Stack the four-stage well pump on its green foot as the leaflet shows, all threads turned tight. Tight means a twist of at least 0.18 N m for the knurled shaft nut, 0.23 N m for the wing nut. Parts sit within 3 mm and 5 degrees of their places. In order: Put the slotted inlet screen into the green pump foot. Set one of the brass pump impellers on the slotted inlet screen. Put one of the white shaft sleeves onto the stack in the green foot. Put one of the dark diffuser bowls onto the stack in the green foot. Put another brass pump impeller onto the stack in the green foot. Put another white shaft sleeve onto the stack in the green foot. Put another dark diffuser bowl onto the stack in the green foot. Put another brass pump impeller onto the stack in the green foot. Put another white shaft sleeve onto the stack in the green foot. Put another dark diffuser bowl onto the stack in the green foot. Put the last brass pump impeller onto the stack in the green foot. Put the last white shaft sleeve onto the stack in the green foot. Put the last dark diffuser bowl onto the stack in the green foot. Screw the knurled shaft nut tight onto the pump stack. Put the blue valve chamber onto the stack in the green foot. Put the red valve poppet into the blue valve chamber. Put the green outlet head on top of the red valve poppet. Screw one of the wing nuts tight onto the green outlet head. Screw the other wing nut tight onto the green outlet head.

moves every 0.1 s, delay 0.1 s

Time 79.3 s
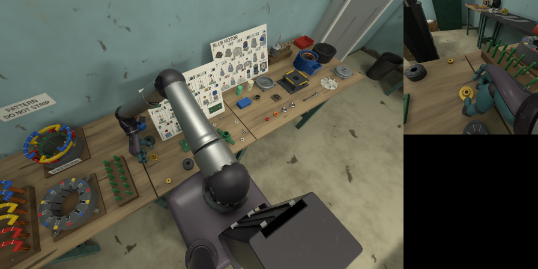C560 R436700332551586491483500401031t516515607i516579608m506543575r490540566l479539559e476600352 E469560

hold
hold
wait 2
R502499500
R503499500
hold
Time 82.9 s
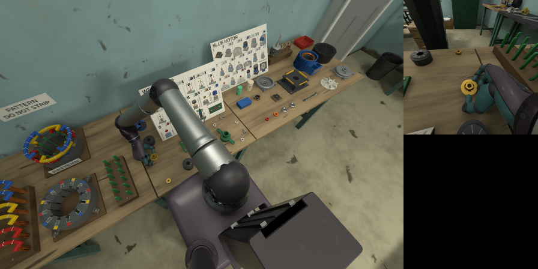C560 R438709333551586502504500400023t517520606i517573607m507543566r490541559l479540554e470606349 E469560

R501499499500488500500
hold
hold
hold
Rt500501500i500498500
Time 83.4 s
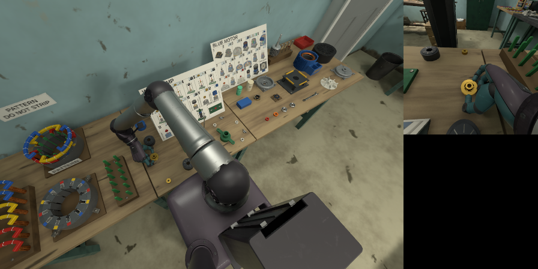C560 R438709333551586509517500402023t517520606i517573607m507543565r490541559l479540554e467606347 E469560

R501499499t500499500i500499500
Rt499498500i500502500
Rt498496500i500504499
Rt498496501i499505501
Rt500497501m500500502r500500502l500500502
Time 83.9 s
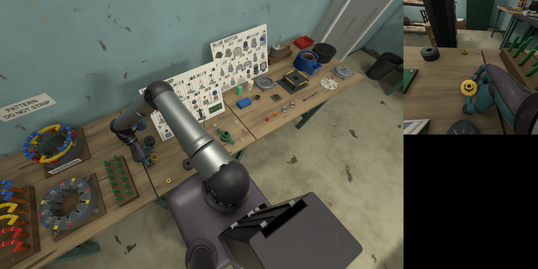C560 R438709333551586509517500402027t515517607i516576607m507543565r490541559l479540554e467606347 E469560

R501499500t501498501m500500504
Rt501498501
Rr500499502
R501499500l500499501
R501499500500503500500t500499500
R502498500500509500500
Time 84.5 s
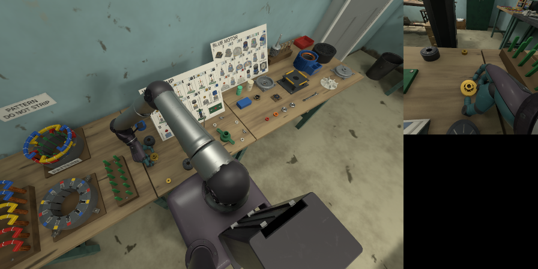C560 R437709333551586509517500401031t516515608i516578608m507543569r490540562l478540556e467606347 E469560

R502498501500515500500
R502499501500517500500t499500500m500500502r500500502l501500501
R502499501500518501500m500500504l501500502
R502500501500518501500r500500502
R502500501500515500500m500500503r500500502l500500502
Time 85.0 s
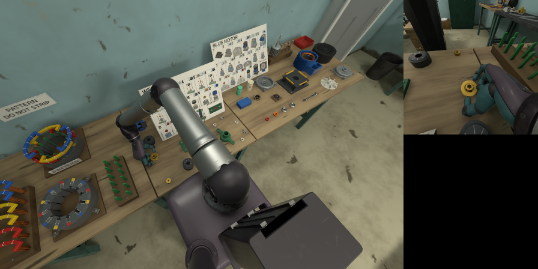C560 R438709332551586497495500400031t516514608i516578608m507543572r491540564l479539558e471606350 E469560

R501501500
R501502500
hold
Rt500501500
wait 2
R502499500500503500500t499500500
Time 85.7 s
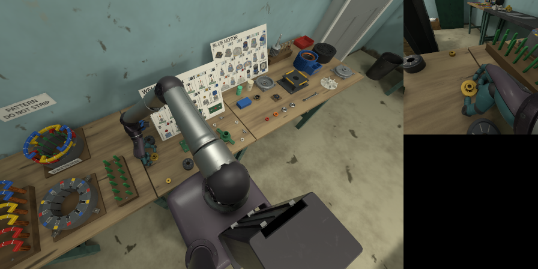C560 R438709333551586492484500401031t516515607i516579608m506543574r491540565l479539559e475606352 E469560

R503499501500506500500
R503499501500506500500i500501500
R502501501
hold
hold
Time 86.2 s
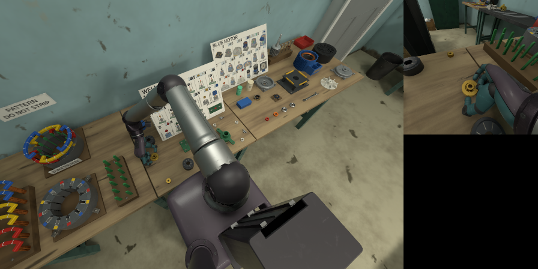C560 R438709333551585489478500402031t516515607i516579608m506543574r491540565l479539559e476605353 E469560

Rt499499501
Ri500499500
hold
Rt500503500i501494500
Rt500504499
hold
Rt500505499i500495499
Rt499500500i500495500
Rt500501499i500498499
Rt500504499i501496498m500500498r499501498l500500498
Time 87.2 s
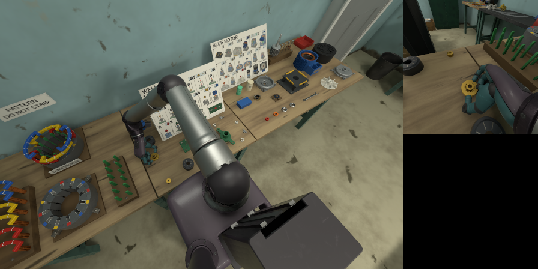C560 R438709333551585489478500402024t516519607i517572608m506543574r491540565l479539559e476606353 E469560

Rt501506499i501496498m500500497r500500497l501500497
Rt500503499i500498499m500500497
Rm500500497r500500497l501501497
Rt499502499i500497499m500500497r500500497
Rm500500497l500500498
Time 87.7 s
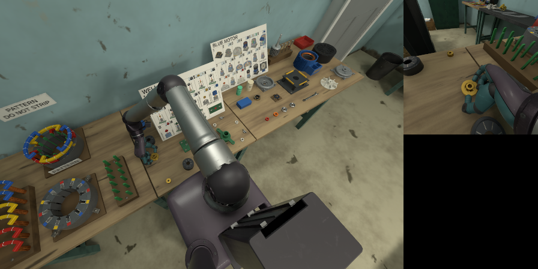C560 R438709333551585489478500402023t517520606i517573607m507543571r490540562l479539556e476606353 E469560

R501496499m500500497r500501498l500501498
R502482500
R504465501500501501500
R509448504501504501500m500501498r499501499
R515440506500506500500
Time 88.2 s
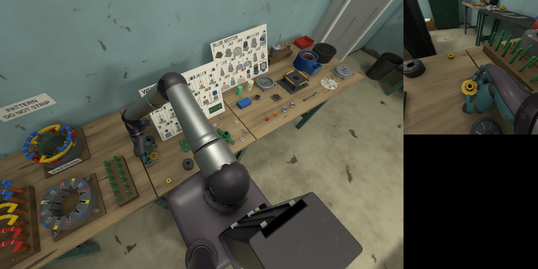C560 R439704333550586489478500402023t516520606i517573607m507543567r490541559l479541553e478601353 E469560

R522437510500509500500
R528438513499511500500
R534441516500514500500t500503499i501495499m500500499r500501498l500500499
R538445518500515499500i501494499
R542449520500517499500t500504499i501493498m500501498l500501498
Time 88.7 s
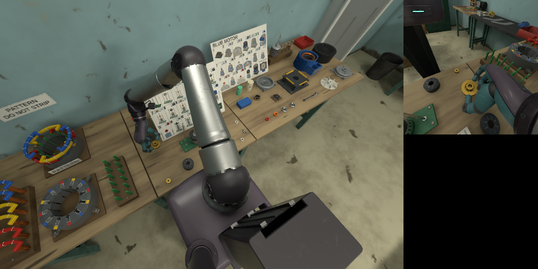C560 R446680337548586483467500406023t516520606i517573607m507544565r490542559l479541553e495579353 E469560

R545452521499519500500t500505499r500501499
R548455523499520500500t500506498i501492497r500501499
R551458524499521500500i501493498
R553464525500522499500t500505498i501494498
R555472526500523499500t500502499i501496499
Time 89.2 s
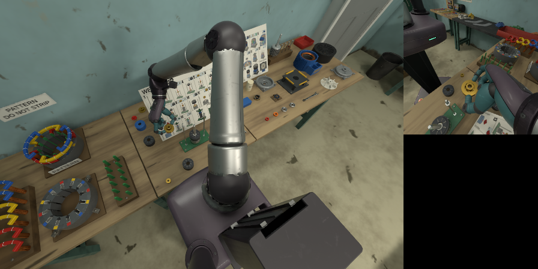C560 R465658346542586471442500418024t516520607i517573607m507545563r490543556l478542551e518561347 E469560

R554490525499522500500i501497499m500499501l500499501
R551509524499520500500r500499501e538504497
R538529518500515500500i500497499m500499502
R524539511500510500500l501500501
R511538504i500496499
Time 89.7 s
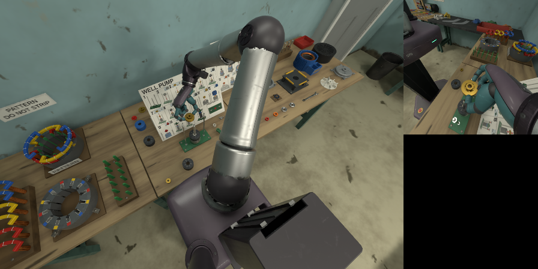C560 R488654358529586458417500444023t516520607i517573608m507544564r490542557l478541552e536558342 E469560

R504530501t500503499l501500500
R501517499t500504499i501495499m500501499r500501499l500500499
R500507499t500505498i501494498m500501498
R500501499t500502499i501496499
Ri501497499m500499500
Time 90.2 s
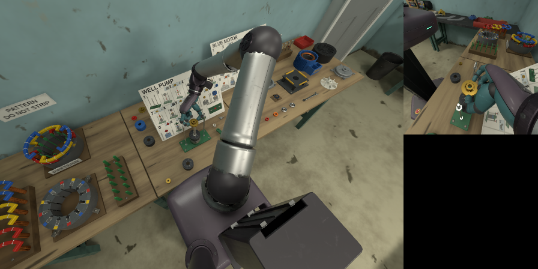C560 R491666359527586456415499447024t516520607i517573608m507545564r490543557l478541552e538565347 E469560

Rr500499501l501500501
Ri500497499m500500501
Rm500500501
hold
hold
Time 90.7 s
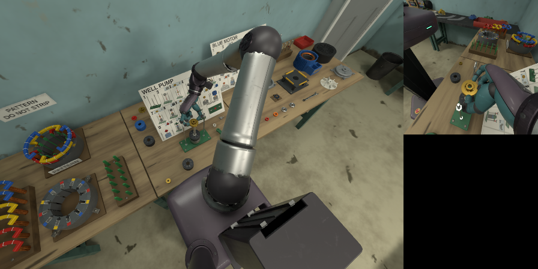C560 R491667359527586456415500447024t516520607i517573608m507544564r490542558l479541552e538565347 E469560

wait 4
R500505496
R501510494500501499500
R501516495
R501519497
R500527499
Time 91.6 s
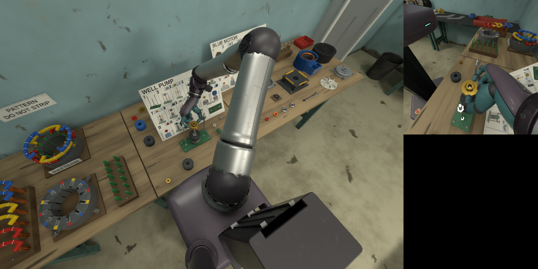C560 R491670357527585456415500448023t516520607i517573608m507544565r490542558l479541552e538566348 E469560

R500534499
R500538499i501496499
R500537499t500503499
R500531499t500504499i501495499m500501499r500501499l500500499
R500524499t500505498i501494498
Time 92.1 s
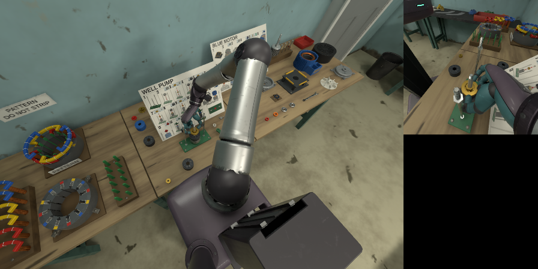C560 R491686357527585456415500448023t516520607i517573608m507544565r490542558l479541552e537576353 E469560

R500513499t500506498i501493498m500501498
Rt500503499i501496499r499500499l500501499
Rt499502499i500497499
Rt498503499i500496499m500499500
Rt498504499i500495499
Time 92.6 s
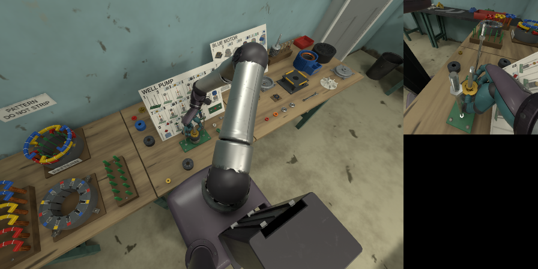C560 R491690358527585456415500448024t517520606i517573607m507545563r490543556l478542551e536580356 E469560

Rt499505499i501493499
Rt499506499
R500502499i501492499m500501500
Ri501492498
R499502499t498506499
R499502498
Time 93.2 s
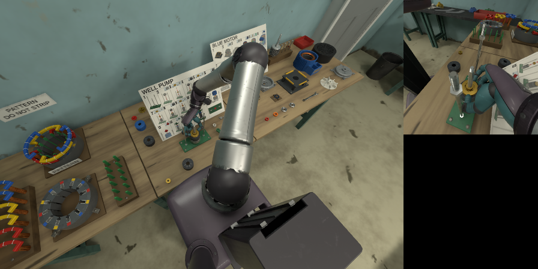C560 R491690358527586456415500448024t518520606i517573607m507545563r489543556l478542551e536580356 E469560

hold
R500502497
hold
R501502497
hold
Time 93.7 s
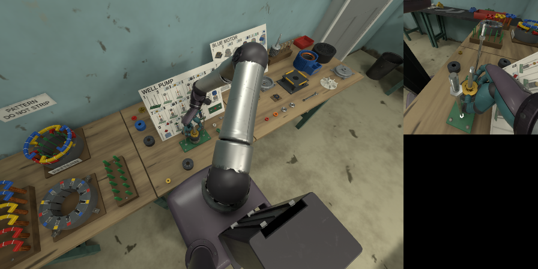C560 R491690358527586456415500448024t517520606i517573607m507545563r489543556l478542551e536580356 E469560

R502502498
hold
R501502499
hold
hold
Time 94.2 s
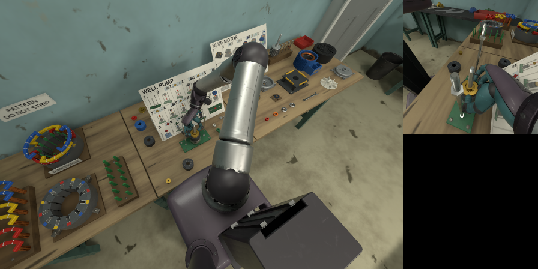C560 R491690358527586456415500448024t517520606i517573607m507545563r489543556l478542551e536580355 E469560

hold
R500502498
hold
hold
R500502500
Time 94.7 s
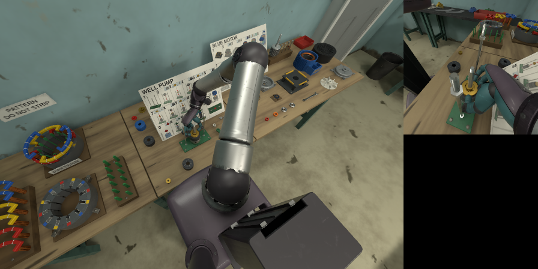C560 R491690358527586456415500448024t517520606i517573607m507545563r489543556l478542551e536580356 E469560

hold
R499502500
R499502499
R499502498
R499502497
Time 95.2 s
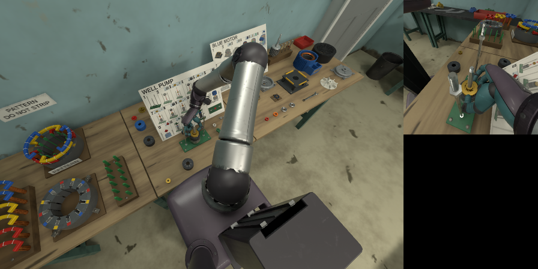C560 R491690358528586456415500448024t517520606i517573607m507545563r489543556l478542551e536580356 E469560

R500502496
R501502496
hold
R502502497
R503502498
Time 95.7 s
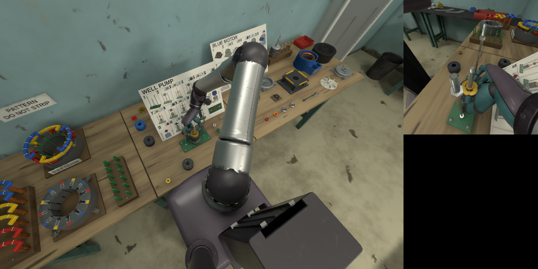C560 R491690357527586456415500448024t517520606i517573607m507545563r489543556l478542551e536579355 E469560

R503502499
R502502500
R501502500
R500502499
R500502498
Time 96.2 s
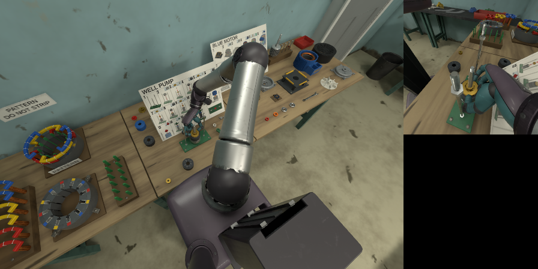C560 R492690358527586456415500448024t517520606i517573607m507545563r489543556l478542551e536580356 E469560

hold
R500502498
hold
hold
Rt499503499i501496499
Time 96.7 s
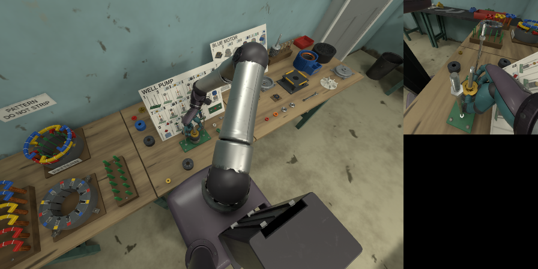C560 R491690358527586456415500448024t517520606i517573607m507545563r489543556l478542551e536580356 E469560

Rt500500499i500499500
Rt500498500i500502500
Rt499497501i499503500
hold
hold
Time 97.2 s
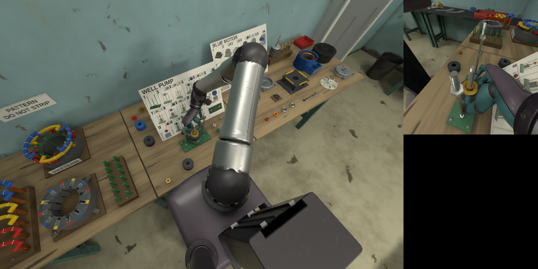C560 R491690358527586456415500448027t517518606i517575607m507545563r489543556l478542551e536580356 E469560

R498498502
R495494508
R493493510t500499500
Ri500501501m500499505r500499502l500498503
Rm500498507r500498506l500499503
